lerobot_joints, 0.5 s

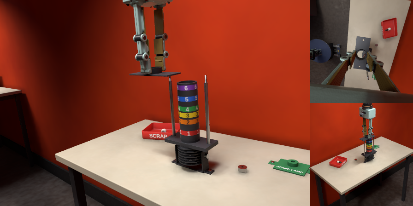R joints -20 40 88 1 53 -70, 828 292 325, -1 1 -100, 100 -1 -1, 47. Torso joints 153. Camera 296 -209 378, 70 67 -22, 67 -73 -9
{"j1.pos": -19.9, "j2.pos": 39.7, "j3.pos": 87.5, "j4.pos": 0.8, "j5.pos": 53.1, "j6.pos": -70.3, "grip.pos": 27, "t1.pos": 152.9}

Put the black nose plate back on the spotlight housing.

{"j1.pos": -15.2, "j2.pos": 41.0, "j3.pos": 83.2, "j4.pos": 0.0, "j5.pos": 56.0, "j6.pos": -74.5, "grip.pos": 21, "t1.pos": 152.9}
